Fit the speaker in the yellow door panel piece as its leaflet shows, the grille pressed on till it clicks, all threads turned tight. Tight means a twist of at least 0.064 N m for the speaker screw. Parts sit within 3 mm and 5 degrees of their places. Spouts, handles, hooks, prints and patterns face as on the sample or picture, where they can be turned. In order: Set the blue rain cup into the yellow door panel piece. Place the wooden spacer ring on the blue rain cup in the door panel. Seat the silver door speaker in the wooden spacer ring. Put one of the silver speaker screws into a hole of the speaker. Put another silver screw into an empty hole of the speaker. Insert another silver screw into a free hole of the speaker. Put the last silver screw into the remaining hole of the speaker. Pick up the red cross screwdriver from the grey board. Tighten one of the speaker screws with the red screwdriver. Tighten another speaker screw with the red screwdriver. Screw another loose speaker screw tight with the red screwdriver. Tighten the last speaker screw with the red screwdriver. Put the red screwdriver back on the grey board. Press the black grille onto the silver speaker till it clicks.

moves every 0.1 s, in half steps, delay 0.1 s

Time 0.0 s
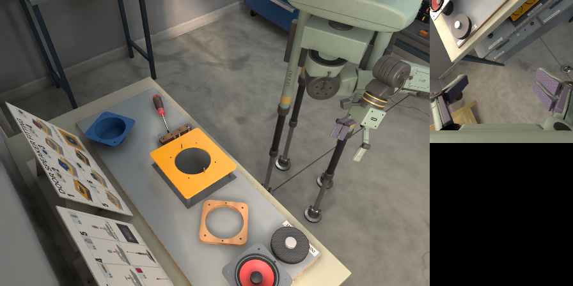C549 R593697419467587465491534593120e680688483

hold
R500494500
R500482500e500482500
R500470500e500468500
R500468500e500466500
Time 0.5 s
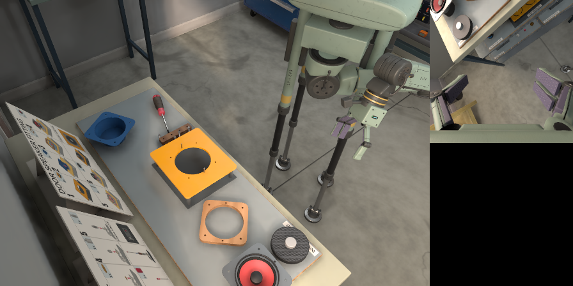C549 R593694419467587465491534593120e680687483

R500480500e498478499
hold
R500498500
hold
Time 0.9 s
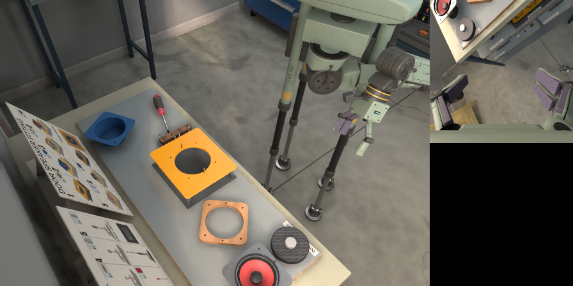C549 R593691419467588465491534593120e680682483

hold
hold
B501501496
B504504485
B508508470
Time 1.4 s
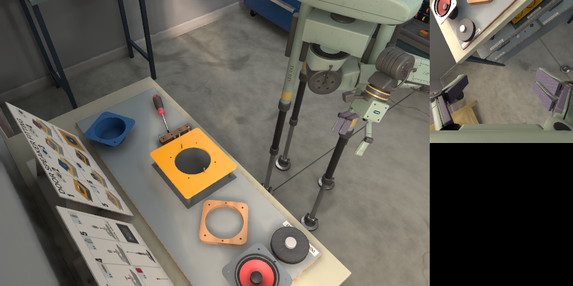C549 R592690419467587465492534593120e680682482

B512511455
B516514441
B518516433
B519517431
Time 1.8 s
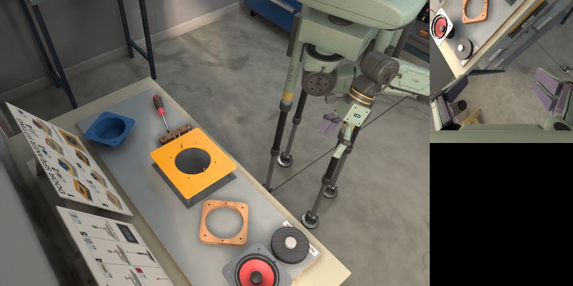C549 R576690417462587470505534594120e673682469

B519517432
B517516437
B515514445
B511510460
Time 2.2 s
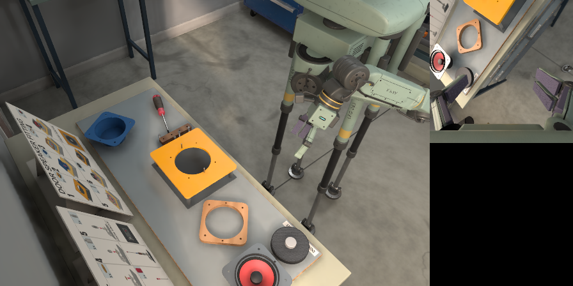C549 R554691417457588478523534591120e658682450

B507506475
hold
hold
hold
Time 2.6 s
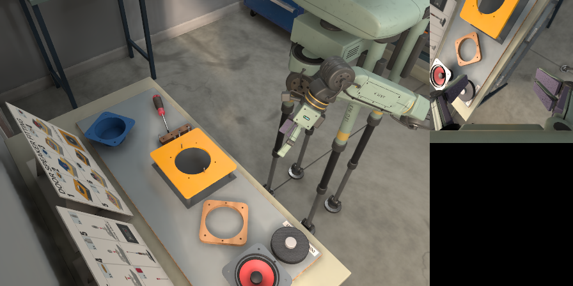C549 R546691418456588480528534590120e651682442

hold
hold
R486498504502500501460
R469494508504502501460
R440490514509502502460
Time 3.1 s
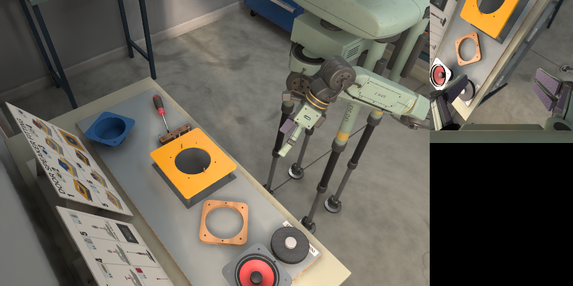C549 R546690418455587481528534590120e651682442

R416488520513502503460
R398484525516504506460
R391482527518504507460
R390482526518504507460
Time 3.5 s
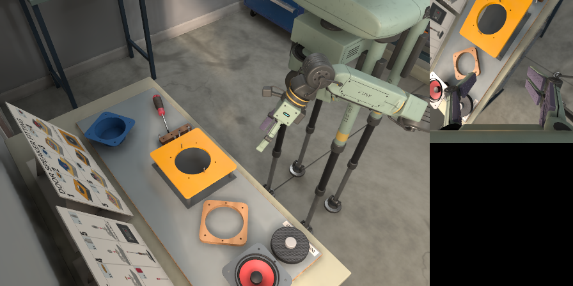C549 R530688423453588489529527592092e641673431

R388482527518504507460
R388482527516502509461
R386480528516502509500
R387480526516502509500
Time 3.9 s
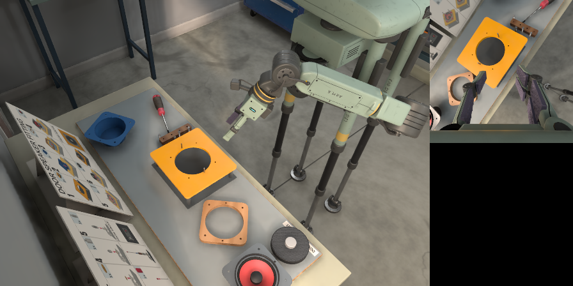C549 R507684428449586501530517594055e622663418

R390482526518502507500
R388482527518502507500
R386482528518502507500
R390482526516500509500
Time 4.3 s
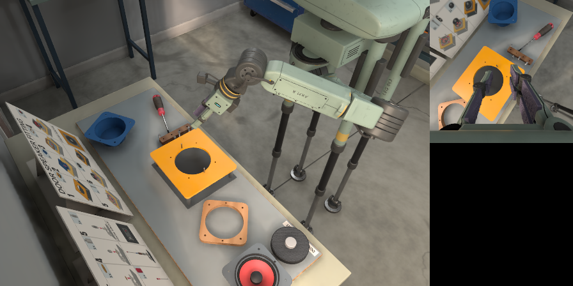C549 R483680435446583513531506595035e601658410

R390482526516500509500
R394482524516500509500
R402484521515500508500
R427488516510500506500
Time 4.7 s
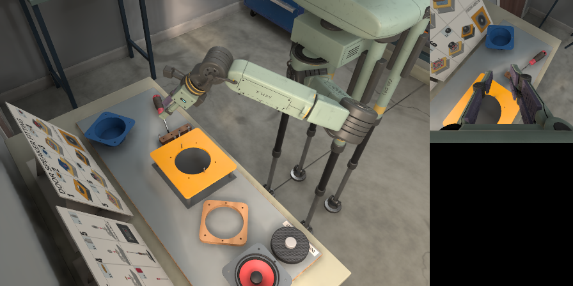C549 R461676440443579523532496595035e580656407

R454492510507500504500
R479496503
hold
hold
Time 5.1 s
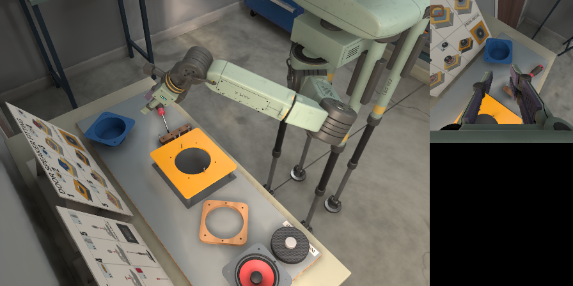C549 R450675443441576528532491594035e570656407

hold
R490506499500500503500
R476514500
R452526500502500504500
